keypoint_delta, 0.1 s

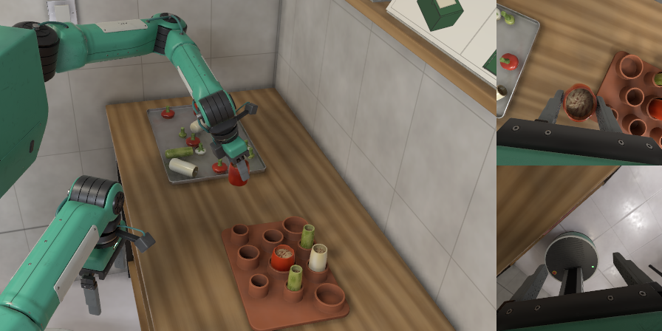R -229 814 753, 0 100 0, -19 0 -98, 110. L 16 850 1200, 28 94 17, 50 0 -87, 53. Base. Camera 1854, 3 57 82, 100 -5 0

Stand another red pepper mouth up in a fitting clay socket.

R500500500500500500500500500 L535495448498498494514499493 B500500500
